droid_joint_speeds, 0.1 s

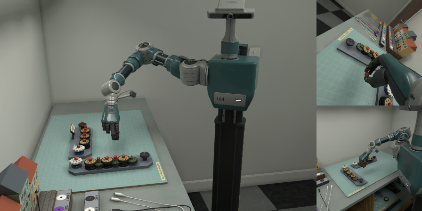R joints 74 125 -97 118 119 -40 -52, 269 -459 92, 0 0 -100, 90 43 0, 7, tips 15 35 124, 24 56 126, 6 57 125, -10 41 62, -22 39 56. Torso joints 681. Base. Camera 1489 213 702, -89 -34 -32, -35 94 -1

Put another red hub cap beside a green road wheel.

[-0.46, -0.42, 0.47, 0.37, -0.73, 0.37, 1.19, 1.00, 0.000, 0.000, 0.000, 0.000, 0.000, 0.000, 0.000, 0.000, 0.000, 0.000, 0.000, 0.000, 0.000, 0.000, 0.000, 0.000, 0.000, 0.000, 0.00]
